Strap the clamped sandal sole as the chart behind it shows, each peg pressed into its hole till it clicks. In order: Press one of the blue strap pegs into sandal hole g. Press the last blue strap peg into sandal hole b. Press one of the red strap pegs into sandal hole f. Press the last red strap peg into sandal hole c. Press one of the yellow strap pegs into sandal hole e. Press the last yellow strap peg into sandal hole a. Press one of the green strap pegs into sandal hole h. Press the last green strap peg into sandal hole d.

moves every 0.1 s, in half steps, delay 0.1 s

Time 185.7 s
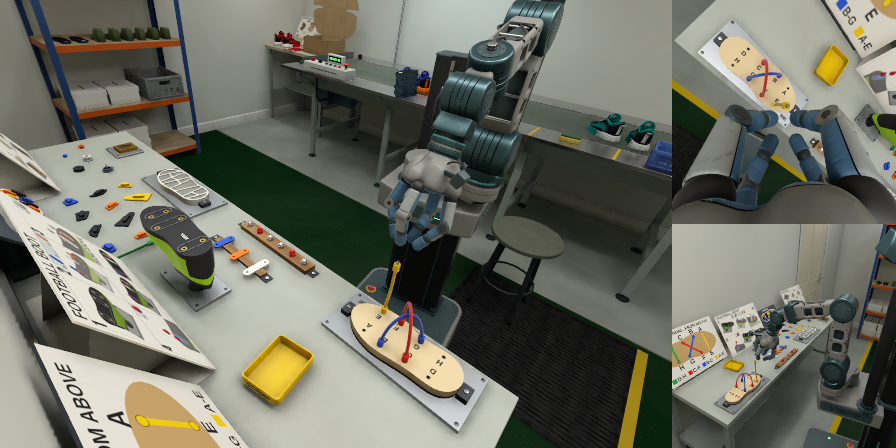C534 R541596385475593472426500567035t500472660i529500660m500527660r472500660e603512460

Rt500443497i579500482m500560497r417500480
Rt500460493i553500481m500543493r440500474
hold
Ri514500490
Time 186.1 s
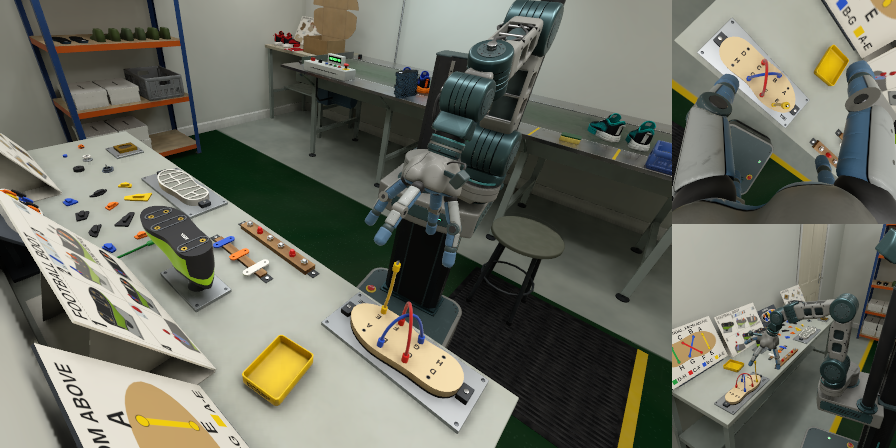C534 R541596385475593472426500567153t500413660i606500651m500585661r389500648e603512460

Ri512500491r495500496
R501504501t500506500m500495500r497500498
R498514496t500512500m500489500
R497526489t500511500m500489500
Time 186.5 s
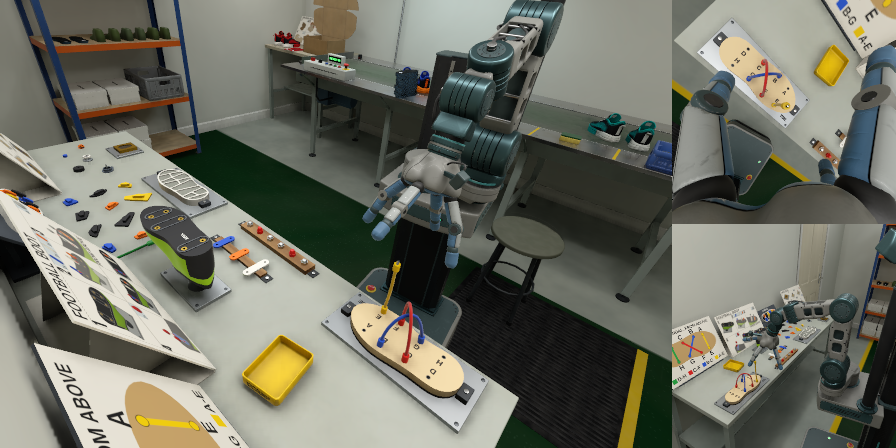C534 R541596385475593472426500567160t500410658i623500639m500590658r376500638e603512460

R494538483501500499500t500510499m500490499
R492542482t500511499m500490499
R494536486t500511500m500489500
R497530492t500512500m500488500
